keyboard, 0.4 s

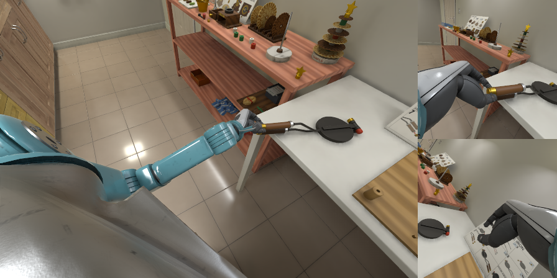R 524 232 205, 21 87 45, 37 -50 79, 12, tips 15 28 124, 15 67 126, 6 44 74. L 182 453 404, 80 58 12, 12 5 -99, 7, tips 15 -31 124, 16 -60 125, 6 -45 63. Base. Head 38 52. Camera 521, 0 79 61, 100 0 0

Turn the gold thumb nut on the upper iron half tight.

L> s1 i16 j2 x7
